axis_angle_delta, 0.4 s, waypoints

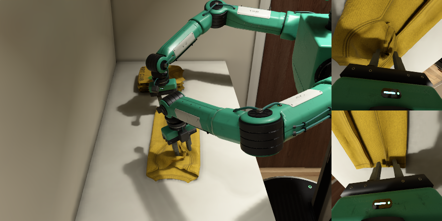R 648 -38 28, -20 -2 -98, 98 7 -20, 34. L 560 251 34, -16 -10 -98, -82 -54 19, 38. Base. Camera 492 1264 862, 11 -83 -54, -99 -12 -1

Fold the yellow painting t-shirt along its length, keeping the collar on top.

right position: -3.5 -0.2 0.5; rotation: 0.13 -0.99 0.02 1.3
left position: -5.3 -2.2 0.3; rotation: 0.70 -0.71 -0.01 1.4
base: 0.0 0.0 0.0
